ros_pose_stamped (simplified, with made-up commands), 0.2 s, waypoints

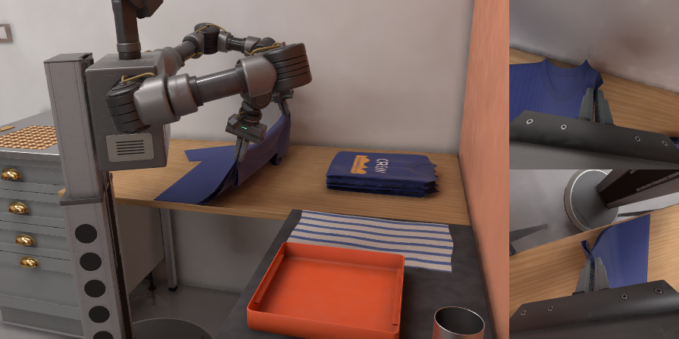R 339 -3 162, -26 18 -95, -86 40 31, 5. L 586 553 164, 33 29 -90, 89 -41 20, 6. Base. Camera 222 -1460 628, 11 94 -33, 99 -12 -4
right_pose: {position: {x: 0.3393, y: -0.0027, z: 0.1616}, orientation: {x: 0.526, y: -0.835, z: -0.147, w: 0.064}}
right_gripper: {position: 0.0052}
left_pose: {position: {x: 0.5861, y: 0.5532, z: 0.1639}, orientation: {x: -0.809, y: -0.543, z: -0.225, w: 0.029}}
left_gripper: {position: 0.0056}
base: {forward: 0.0000, left: 0.0000, turn_left: 0.000}

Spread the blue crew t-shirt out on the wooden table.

right_pose: {position: {x: 0.3514, y: -0.0094, z: 0.1452}, orientation: {x: 0.527, y: -0.834, z: -0.149, w: 0.065}}
right_gripper: {position: 0.0071}
left_pose: {position: {x: 0.5992, y: 0.5465, z: 0.1485}, orientation: {x: -0.810, y: -0.541, z: -0.224, w: 0.040}}
left_gripper: {position: 0.0068}
base: {forward: 0.0001, left: 0.0000, turn_left: 0.000}
